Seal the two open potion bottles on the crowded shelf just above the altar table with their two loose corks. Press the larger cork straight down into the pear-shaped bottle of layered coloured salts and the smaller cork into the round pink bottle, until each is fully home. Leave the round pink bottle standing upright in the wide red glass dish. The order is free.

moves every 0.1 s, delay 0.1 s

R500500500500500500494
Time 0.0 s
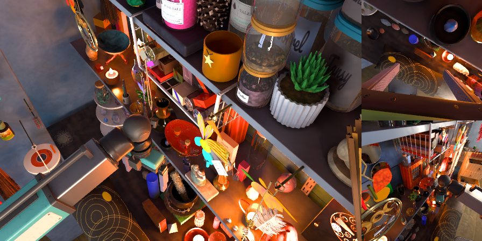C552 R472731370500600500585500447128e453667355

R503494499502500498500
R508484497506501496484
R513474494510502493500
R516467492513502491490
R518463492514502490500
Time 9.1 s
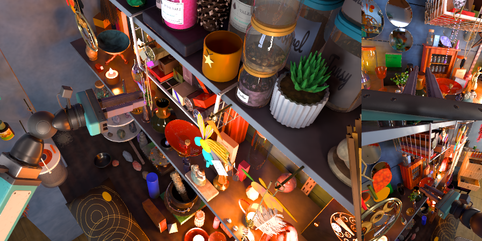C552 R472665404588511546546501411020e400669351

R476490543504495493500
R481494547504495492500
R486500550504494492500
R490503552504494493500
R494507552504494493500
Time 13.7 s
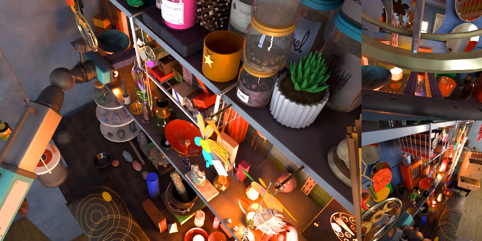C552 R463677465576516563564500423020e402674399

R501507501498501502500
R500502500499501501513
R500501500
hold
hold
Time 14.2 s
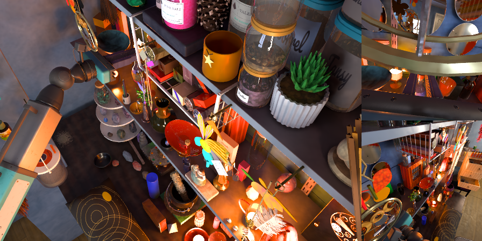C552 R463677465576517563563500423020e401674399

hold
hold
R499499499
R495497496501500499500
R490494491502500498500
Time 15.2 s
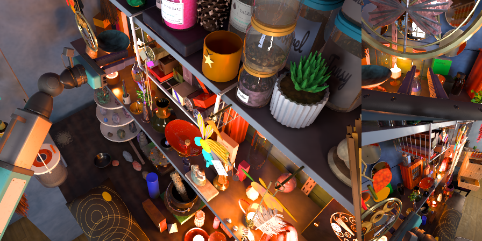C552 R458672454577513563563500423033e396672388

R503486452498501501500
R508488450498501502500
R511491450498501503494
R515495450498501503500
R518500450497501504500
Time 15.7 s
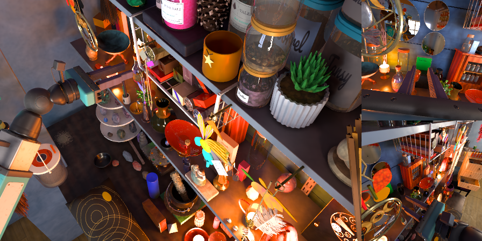C552 R460665429577517562563499422033e397665365

R521504452497501504500
R524507453496502505500
R528510455496502505500
R530512457496501505500
R533513460496501506500
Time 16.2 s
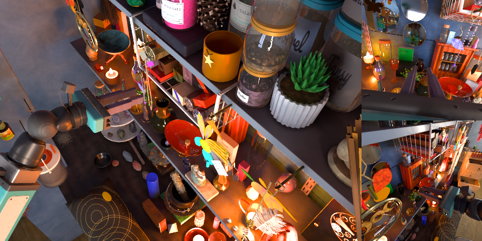C552 R471668403576527560562499421027e406662345

R535512462496501506500
R536512464496501506500
R536511466496501505500
R534510470496501504500
R530510475497501504500
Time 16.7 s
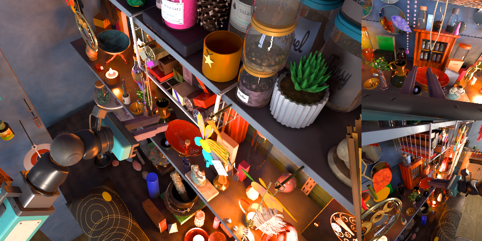C552 R489674383573538557562500421027e422661330

R523508482498501503500
R516505487498501502500
R508502494
R503501498
R500500500500500500500
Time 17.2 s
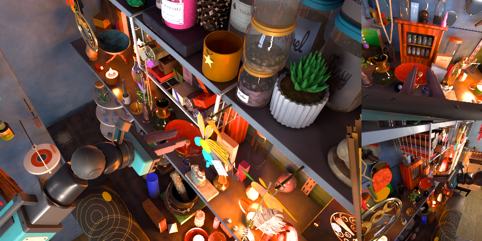C552 R500677375571544555561500421027e432660325

hold
hold
R505508504501500499500
R511516508502500497500
R515521511502500497500
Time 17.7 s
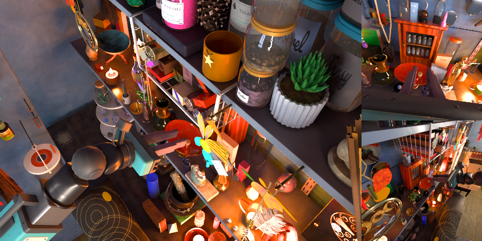C552 R501678375572543555561500421027e433661325

R515521512502500498500
R513517511
R510511508
R505505504500500499500
hold
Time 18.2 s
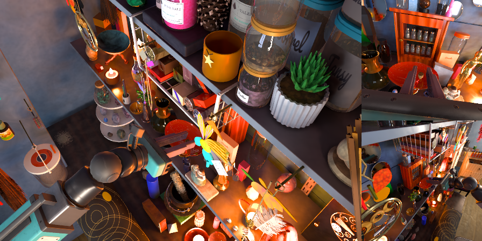C552 R508688380573539556561500421027e438671329

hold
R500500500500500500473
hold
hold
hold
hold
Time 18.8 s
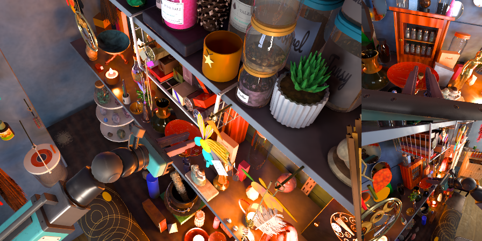C552 R508688381573538556561500421015e438672329

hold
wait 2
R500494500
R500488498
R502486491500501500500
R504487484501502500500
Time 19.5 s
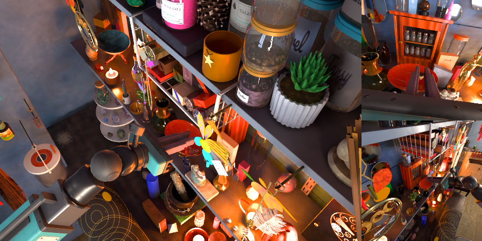C552 R508685380573539556561500421014e438670329

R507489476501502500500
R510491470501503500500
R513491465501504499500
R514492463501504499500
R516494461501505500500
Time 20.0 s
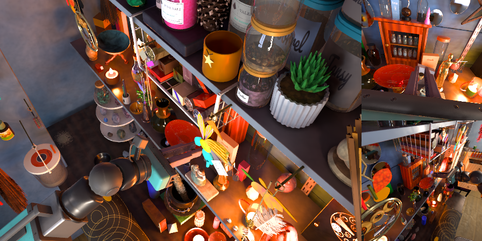C552 R513680365576537553557501418016e440666319

R518496460501505500500
R520496461501505500500
R522497463501504500500
R524497466500504500500
R526498470500504501500
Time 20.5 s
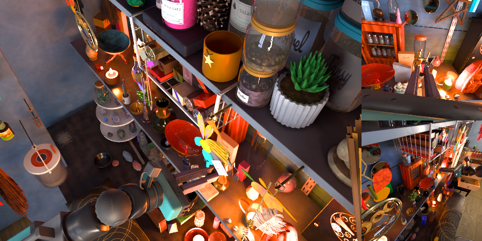C552 R523677345580536548550503414014e446664306

R527499476500504501500
R529500482500503501500
R531501490500502502500
R533501497499501503500
R535502506499500503500
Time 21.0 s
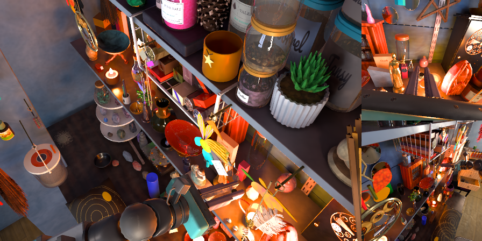C552 R538677335581539544546504411014e458662299

R536503513498499504500
R537504517497497504500
R537505519497496505500
R538506518497494505500
R538507517496493506500
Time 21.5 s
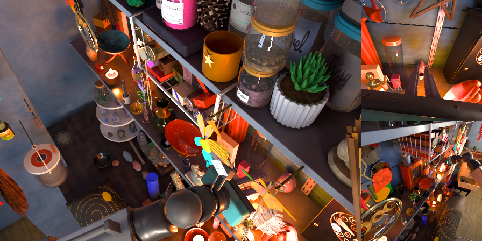C552 R558679343576547546550504413014e480657304

R536508515495492506500
R532509514494493506500
R527510515493494507500
R523511516493496507500
R517508514493497506500
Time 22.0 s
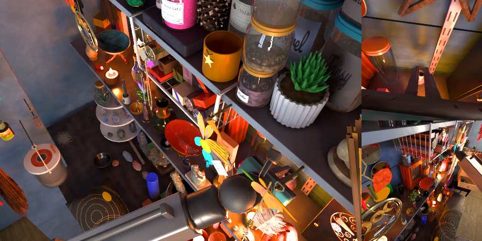C552 R575684351563560549560502420014e506652310

R511505510494498505500
R504501506
R501500502499500501500
hold
hold
R502505501497500504500
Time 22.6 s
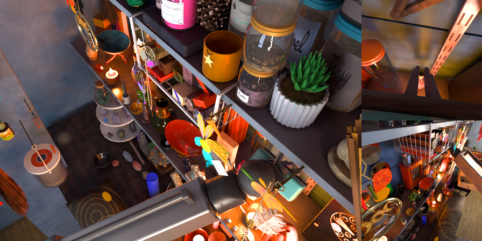C552 R579686354558567546562500421014e516649316

R504509503495500506500
R505509503496501505500
R503505502
R501501501
R502500502
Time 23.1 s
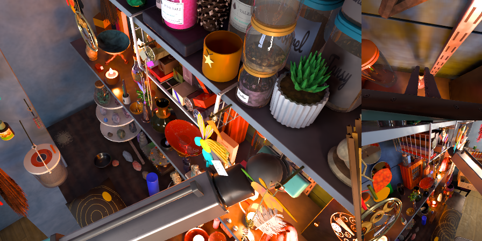C552 R580689355554573542561500421014e520648320

R504501503
R504501503501499499500
R502500502505499494500
R500500500509500488500
R498500498511500485500
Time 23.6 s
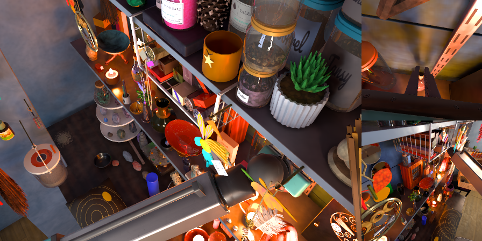C552 R582689357556570544562500421014e520650319

R496500497512500485500
R496499497512500485500
R496499497511500486500
R497500498507500491500
R499500499
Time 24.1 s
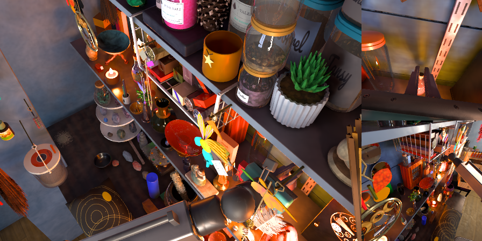C552 R580689355571543556562500421014e507667310

hold
R501500500500500500500
hold
R500502500
R500505500
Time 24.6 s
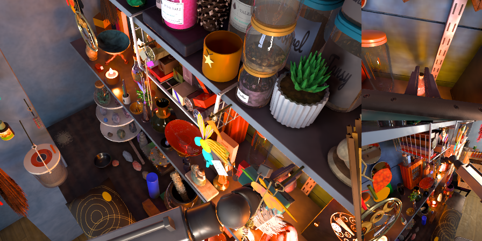C552 R580689355573539557562500421014e506670310

R501507501499500501500
R501511501498500502500
R503515502498500503500
R503519502497500504500
R504521502
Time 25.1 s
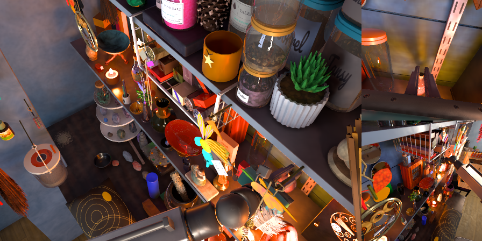C552 R580690355573539557561500421014e506671310

hold
hold
R504525503
R505527503496500505500
hold
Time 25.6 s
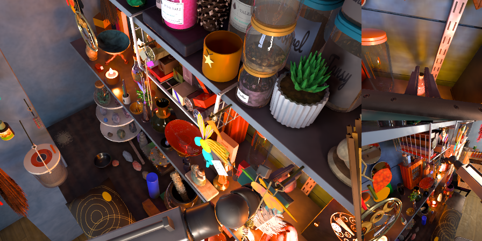C552 R580690355573538556561500421014e506671310

R505527503
hold
hold
R504519502497499504500
R502512501498499503500
R501506501499499502500
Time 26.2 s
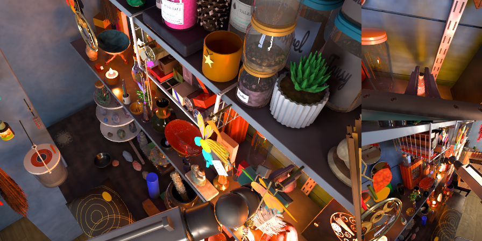C552 R580690355573539556561500421014e506671310

R501502500500500500510
R500501500500500500506
hold
hold
R500500500499500501500
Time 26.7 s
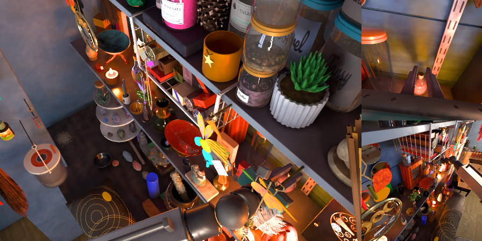C552 R580690355573539557561500421024e505671310

R500504501496500505500
R501508501493500509500
R501507500494500508500
hold
R499501500
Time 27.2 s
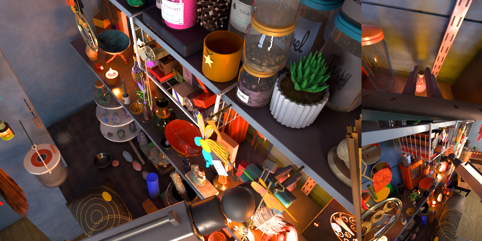C552 R580692355569549554561500421020e509666312

hold
R500500501500500500480
R500500500
hold
hold
hold
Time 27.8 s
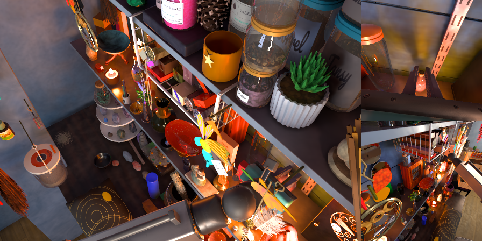C552 R580693355568550553561500421017e509666312

hold
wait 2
R500495500
R499488499
R501481496499502501500
R503477494498503502500
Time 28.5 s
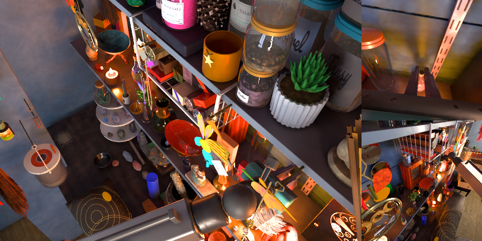C552 R579690355568550553561500421015e509664312

R498477493500504501500
R489478491502505498500
R479480488503506495500
R473481486504505493500
R467482485504504493500
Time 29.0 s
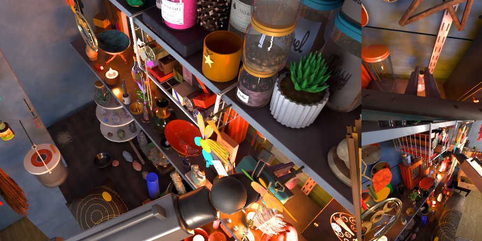C552 R574678350574547548554500416015e502655311

R464482483503504493500
R461482483502503494500
R460483482502501495500
R461484481501499497500
R461485481500498498500
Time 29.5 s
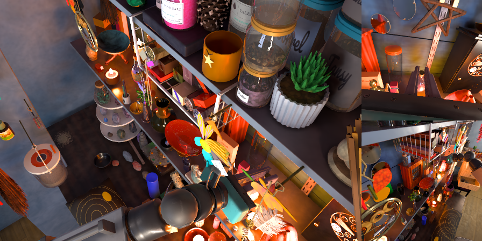C552 R554669340581536546550498413015e478655304

R462488483499497499500
R463491487499496500500
R464493494498495501500
R465496501498494502500
R466498511498494503500
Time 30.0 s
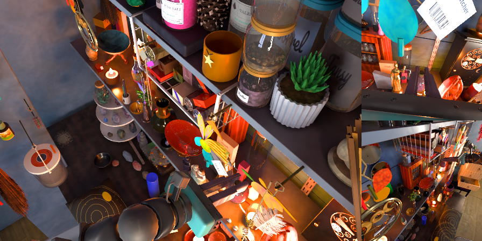C552 R534664334578537551556496417015e461651294

R468500520498493503500
R470501528498493503500
R471503534499492503500
R473504539499492503500
R475504543499492503500
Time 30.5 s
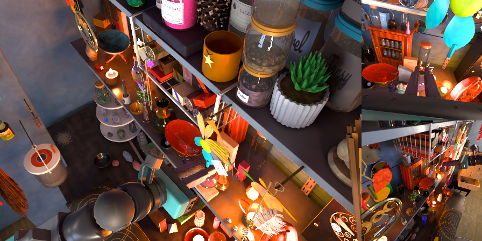C552 R518665347569543559566497425015e451649299

R478505545499493503500
R481505546499493503500
R483505545499493503500
R485505543499493502500
R488505538499494502500
